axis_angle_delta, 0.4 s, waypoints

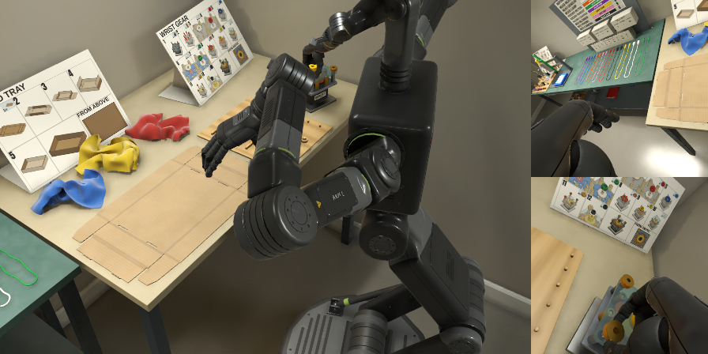R 288 -576 153, 0 0 -100, 82 -57 0, 11, tips 15 28 124, 16 65 126, 6 45 63, -10 43 56, -22 42 51. L 276 239 387, 0 1 -100, -94 -34 0, 96, tips 15 12 123, 21 -106 124, 4 -106 125, -13 -107 122, -28 -104 102. Base. Camera -34 1056 1069, 23 -74 -64, -96 -27 -3

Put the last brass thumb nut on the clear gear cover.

right position: 0.2 0.0 0.0; rotation: -0.72 0.68 0.15 0.1; gripper: 0.0; thumb: 0.2 1.5 -0.4; index: 0.1 -1.3 -0.4; middle: 0.0 0.0 0.0; ring: 0.0 0.0 0.0; little: 0.0 0.0 0.0
left position: 0.0 0.0 0.0
